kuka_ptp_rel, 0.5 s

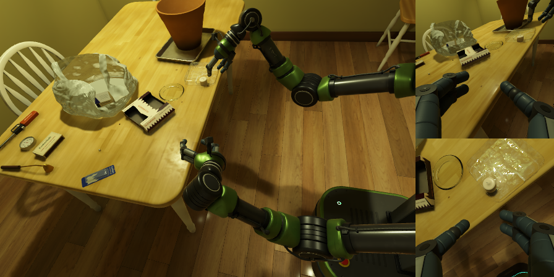R joints 17 56 85 -137 97 -58, 770 -342 865, 43 -4 -90, -52 -83 -21, 46, tips 0 -33 145, 12 31 146, -12 31 146. L joints 1 46 85 69 -106 33, 756 31 855, 65 -70 -30, -75 -56 -34, 48, tips 0 33 145, 12 -32 147, -12 -32 147. Torso joints 246. Camera 521 454 1473, 25 -57 -78, -96 -24 -13

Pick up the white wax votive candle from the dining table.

R: PTP_REL {A1 -0.90, A2 1.61, A3 -5.97, A4 -4.76, A5 -4.78, A6 -3.70}
R: GRIP(46.7)
L: PTP_REL {A1 -0.28, A2 4.42, A3 -4.12, A4 -1.94, A5 0.40, A6 -0.59}
L: GRIP(48.6)
